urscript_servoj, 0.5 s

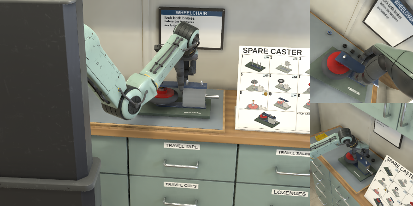R joints 34 29 89 19 -85 -28, 661 -292 1021, 0 0 -100, 100 -4 0, 37, tips 20 27 149, 31 83 150, 8 84 150, -13 49 79. Torso joints 748. Base. Camera -1099 -354 1788, 90 8 -43, 9 -100 0
servoj([0.5909, 0.5074, 1.5467, 0.3241, -1.4893, -0.4875])
rq_move(173)
set_thumb([0.020, 0.027, 0.149])
set_index([0.031, 0.083, 0.150])
set_middle([0.008, 0.084, 0.150])
set_ring([-0.013, 0.049, 0.079])
set_torso([0.748])
set_base([0.000, 0.000, 0.0000])

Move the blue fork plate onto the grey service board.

servoj([0.5914, 0.5215, 1.5727, 0.3237, -1.5277, -0.4754])
rq_move(212)
set_thumb([0.022, 0.055, 0.142])
set_index([0.029, 0.069, 0.147])
set_middle([0.007, 0.071, 0.146])
set_ring([-0.013, 0.049, 0.072])
set_base([0.000, 0.000, 0.0002])
